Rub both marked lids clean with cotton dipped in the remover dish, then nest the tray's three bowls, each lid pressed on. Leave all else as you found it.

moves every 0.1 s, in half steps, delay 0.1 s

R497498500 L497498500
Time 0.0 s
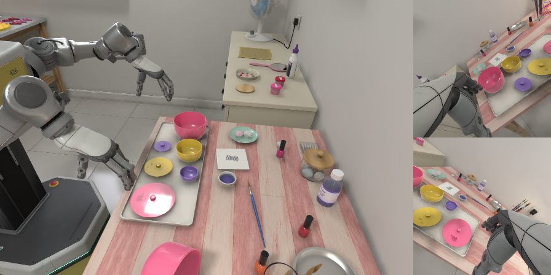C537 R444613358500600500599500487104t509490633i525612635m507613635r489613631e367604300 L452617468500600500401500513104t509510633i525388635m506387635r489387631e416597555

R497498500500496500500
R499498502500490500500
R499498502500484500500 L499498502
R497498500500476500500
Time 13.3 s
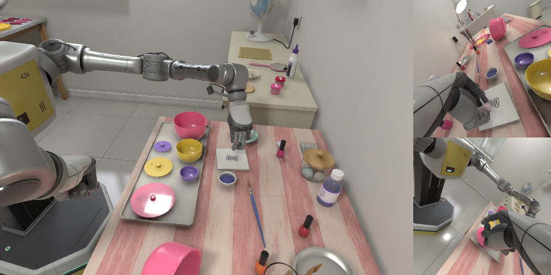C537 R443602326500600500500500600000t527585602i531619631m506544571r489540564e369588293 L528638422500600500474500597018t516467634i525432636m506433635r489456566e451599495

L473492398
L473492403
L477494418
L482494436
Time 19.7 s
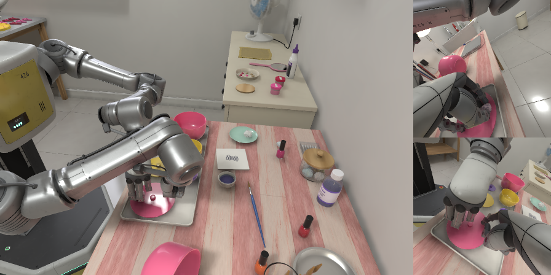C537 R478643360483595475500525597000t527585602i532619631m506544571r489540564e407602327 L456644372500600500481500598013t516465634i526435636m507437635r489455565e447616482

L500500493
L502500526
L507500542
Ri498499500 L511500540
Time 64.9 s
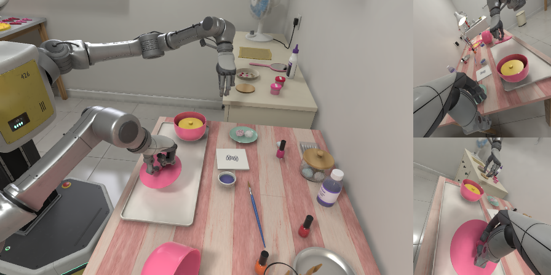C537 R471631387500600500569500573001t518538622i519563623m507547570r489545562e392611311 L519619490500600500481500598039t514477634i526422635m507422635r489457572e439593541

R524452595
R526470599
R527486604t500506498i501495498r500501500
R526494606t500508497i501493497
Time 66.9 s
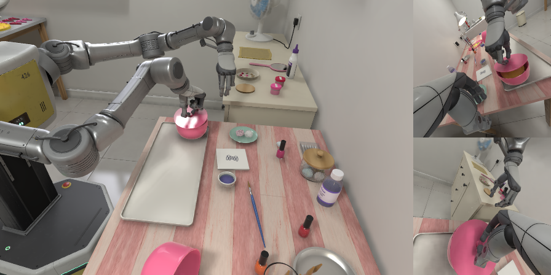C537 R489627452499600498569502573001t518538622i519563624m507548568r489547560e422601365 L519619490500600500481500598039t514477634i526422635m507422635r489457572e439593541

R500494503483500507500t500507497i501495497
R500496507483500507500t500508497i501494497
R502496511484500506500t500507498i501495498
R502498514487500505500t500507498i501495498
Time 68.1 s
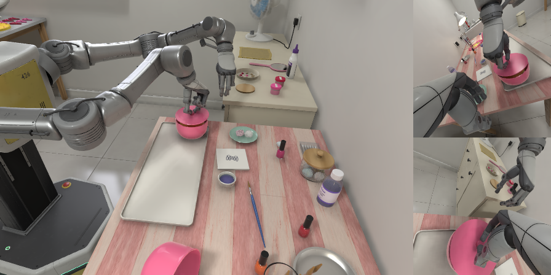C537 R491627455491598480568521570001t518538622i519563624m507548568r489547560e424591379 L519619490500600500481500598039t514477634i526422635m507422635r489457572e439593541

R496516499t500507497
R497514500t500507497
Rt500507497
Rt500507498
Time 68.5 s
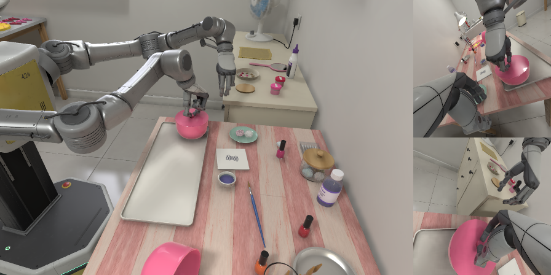C537 R490630455491598480568521570001t518539622i519563624m507548568r489547560e424594379 L519619490500600500481500598039t514477634i526422635m507422635r489457572e439593541

Rt500507498
Rt500507498
Rt500505498i501496498
Rt500502499i500498499
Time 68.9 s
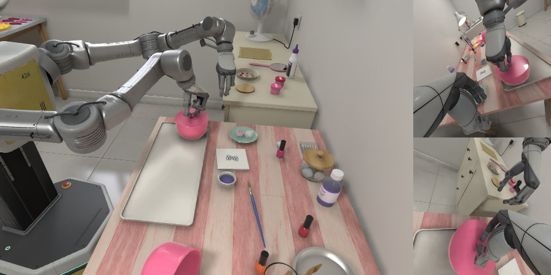C537 R490630455491598480568521570001t518539623i519563624m507548568r489547560e424594379 L519619490500600500481500598039t514477634i526422635m507422635r489457572e439593541

Rt500499500i500501500
R497498498
Rt500499500i500501500
Rt500498500i500501500
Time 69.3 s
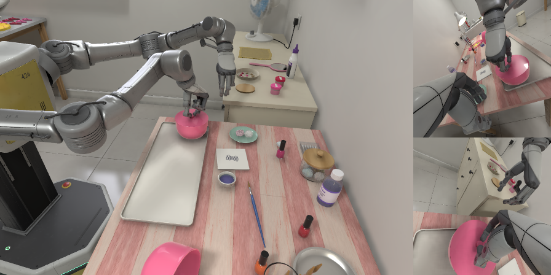C537 R490630455491598480568521570002t518538622i519564624m507548568r489547560e424594379 L519619490500600500481500598039t514477634i526422635m507422635r489457572e439593541

Rt499497500i499503500
Rt499494500i499505500m500499504r500499503
Rm500498507r500499506
Rm500498508r500499506
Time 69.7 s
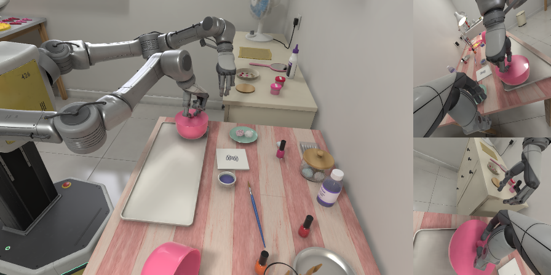C537 R490630455491598480568521570008t517533622i518568624m507547570r489546562e424594379 L519619490500600500481500598039t514477634i526422635m507422635r489457572e439593541

Rt500499500m500500507r500499506
R497498498506500499500m500501505r500498505
R495498497510500497500m500500502
R496498495515500493500m500500502r500499502
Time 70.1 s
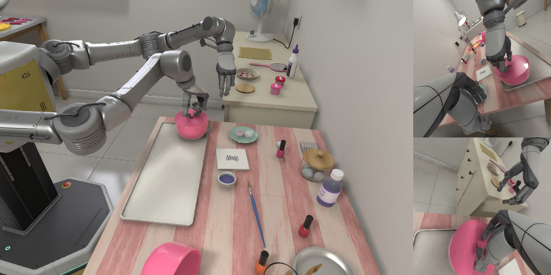C537 R490630455492598482568519571011t516531622i518570624m507547579r489544570e424594378 L519619490500600500481500598039t514477634i526422635m507422635r489457572e439593541

R495500494519500491500
R495500497519500491500
R495500497517502493500
R495498497513502495500
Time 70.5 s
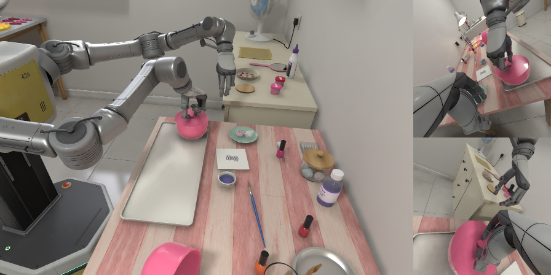C537 R490631455498600494569506572011t517531622i518570624m507547580r489543571e423600371 L519619490500600500481500598039t514477634i526422635m507422635r489457572e439593541

R495498497510500497500
hold
hold
hold
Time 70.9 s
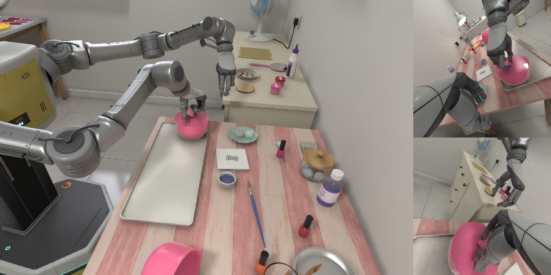C537 R490631455500600500569500572011t517531622i518570624m507547580r489543571e422604367 L519619490500600500481500598039t514477634i526422635m507422635r489457572e439593541

Rt501504500i501496500
Rt501505500i501494500
Rt501505500
Rt501505500i500494500
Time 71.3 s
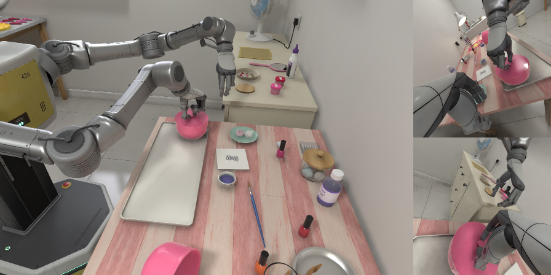C537 R490631455500600500569500572005t517535623i519566624m507547580r489543571e422604367 L519619490500600500481500598039t514477634i526422635m507422635r489457572e439593541

Rt501505500i500500499
Rt500503499i500496498
Rt501508497i502491496m500500497r500500498
Rt501512495i503486493r500500497
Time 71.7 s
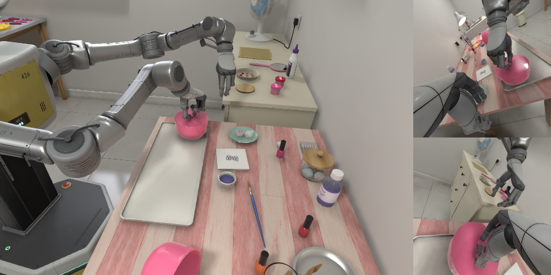C537 R490631455500600500569500572002t518538623i518565624m507547580r489543571e422603367 L519619490500600500481500598039t514477634i526422635m507422635r489457572e439593541

Rt501512495i503487493m500500496r500500497
Rt500509497i501490496m500500497r500500497
Rt500505498i500495498m500500497r500500497
Rt500505498i500496499m500501497r500501497
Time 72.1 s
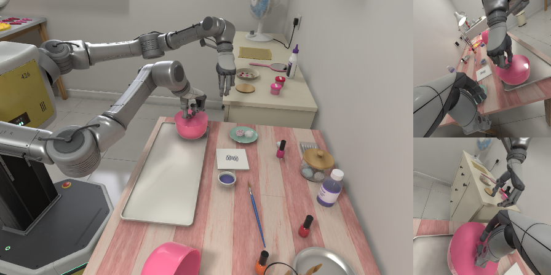C537 R490631455500600500569500572000t518538622i519562623m507547575r489543567e422603367 L519619490500600500481500598039t514477634i526422635m507422635r489457572e439593541

Rt500505498m500501499r500501499
R498502499
R498508499
R498512499
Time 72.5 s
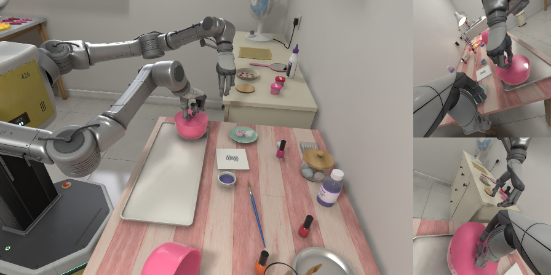C537 R490631455500600500569500572001t518538622i519562623m507548573r489544565e422603367 L519619490500600500481500598039t514477634i526422635m507422635r489457572e439593541

R497516498
R497520498
R498522499500500500500
R498526499
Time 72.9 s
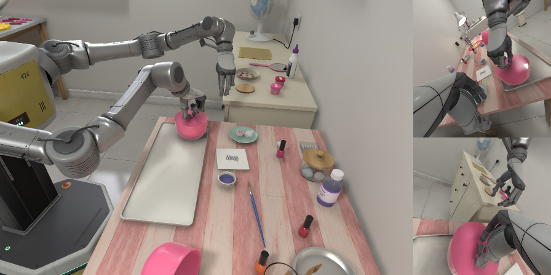C537 R490631455500600500569500572001t518538621i519563622m507548574r489544565e422604367 L519619490500600500481500598039t514477634i526422635m507422635r489457572e439593541

R498530499
R497526498t501507499i501494499
Rt501509499i501493499
hold
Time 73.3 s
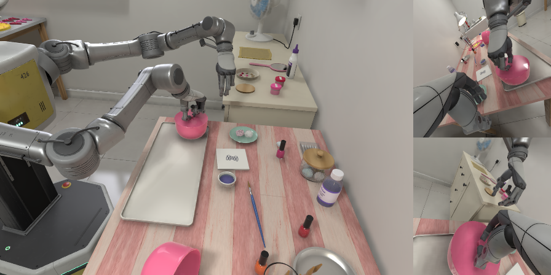C537 R490633455501600501569499572002t518537621i519563622m507548574r489544565e422605367 L519619490500600500481500598039t514477634i526422635m507422635r489457572e439593541

Rt501510498i501491498m500500498r500501499
hold
Rt501511498i501490498m500500498r500501498
Rt501512498i502490497m500500498r500500498
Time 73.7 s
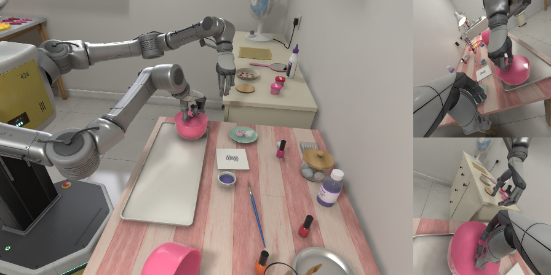C537 R490633455501600501569499572002t518537621i519563621m507548572r489545564e422605367 L519619490500600500481500598039t514477634i526422635m507422635r489457572e439593541

R497514498t501513497i502489497r500500498
R497502498t501514497i502488496m500500498r500500498
R498494499t501507498i501494498m500500499r500500499
Rt500500499i500500499m500500501r500500501
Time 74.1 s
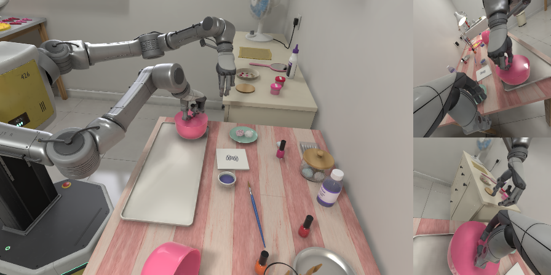C537 R490632455500600500569500572002t518537622i519563622m507548570r489546562e422605367 L519619490500600500481500598039t514477634i526422635m507422635r489457572e439594541

R496498499t500499499i500500499
Rt500499499i500500499
Rt500499500i500500499
Rt500499500i500501500
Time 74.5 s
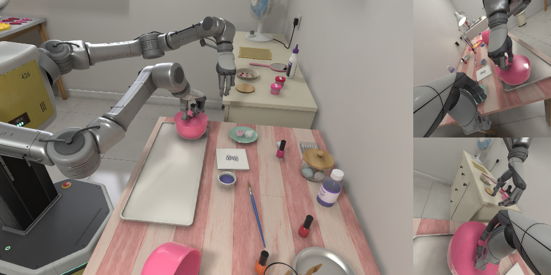C537 R490632455500600500569500572005t517535621i519564622m507548571r489546563e422605367 L519619490500600500481500598039t514477634i526422635m507422635r489457572e439593541

R497490498t500497500i500503500e502490501
R497474498t499492501i499509501m500499503r500499503
R491458496t498492501i498510501m500499506r500499505
R481448492m500500506r500499505
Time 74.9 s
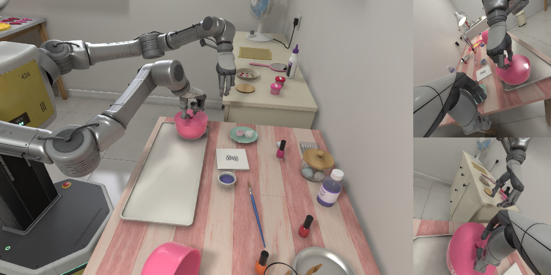C537 R490629455500600500569500572013t516530621i518571622m507547573r489545565e423603367 L519619490500600500481500598039t514477634i526422635m507422635r489457572e439593541

R466442486i499503501m500500505r500499505
R452434478m499500503
R443432477t500499500m499500502
R444434475
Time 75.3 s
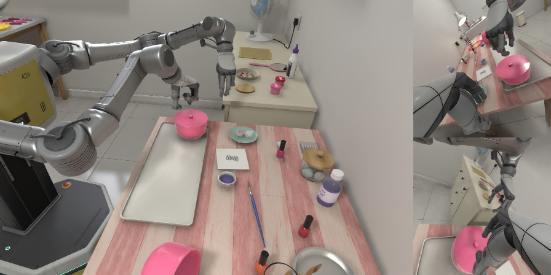C537 R482617451500600500569500572019t516526622i517576624m507547579r489544571e422597362 L519619490500600500481500598039t514477634i526422635m507422635r489457572e439593541

R449440479m500500501
R457448482
R466460486
R474470492
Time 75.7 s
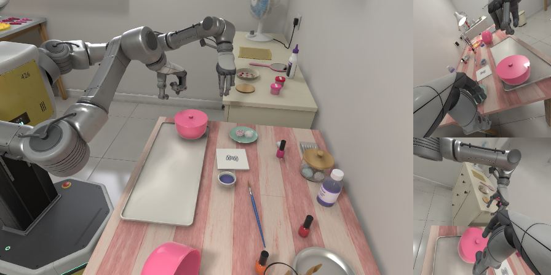C537 R472605448501600500569499572020t516525622i517576624m506547580r489544571e421592356 L519619490500600500481500598039t514477634i526422635m507422635r489457572e439593541

R483482493
hold
R497496498
hold
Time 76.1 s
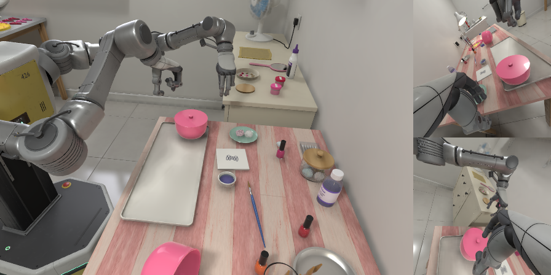C537 R470602447500600500569500572020t516525622i517576624m506547580r489544571e421590355 L519619490500600500481500598039t514477634i526422635m507422635r489457572e439593541

hold
hold
hold
hold
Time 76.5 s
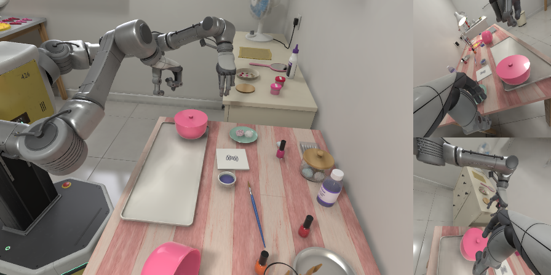C537 R470602447500600500569500572020t516525622i517576624m506547580r489544571e421590355 L519619490500600500481500598039t514477634i526422635m507422635r489457572e439593541

hold
hold
hold
hold
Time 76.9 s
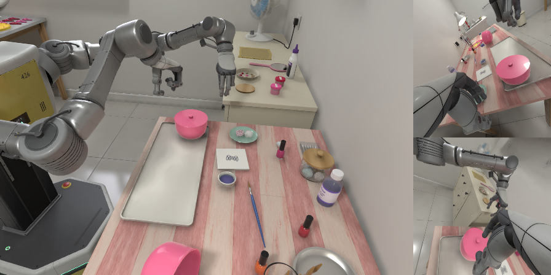C537 R470602447500600500569500572020t516525622i517576624m506547580r489544571e421590355 L519619490500600500481500598039t514477634i526422635m507422635r489457572e439593541

hold
hold
hold
hold
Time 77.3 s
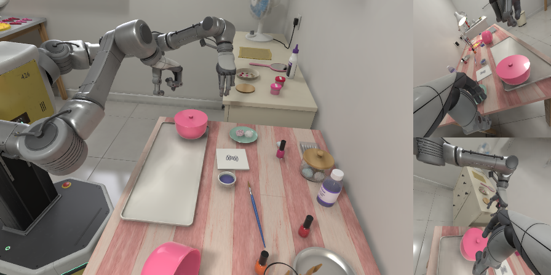C537 R470602447500600500569500572020t516525622i517576624m506547580r489544571e421590355 L519619490500600500481500598039t514477634i526422635m507422635r489457572e439593541

hold
hold
hold
hold
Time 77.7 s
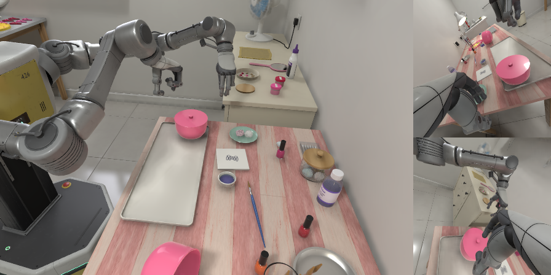C537 R470602447500600500569500572020t516525622i517576624m506547580r489544571e421590355 L519619490500600500481500598039t514477634i526422635m507422635r489457572e439593541

done
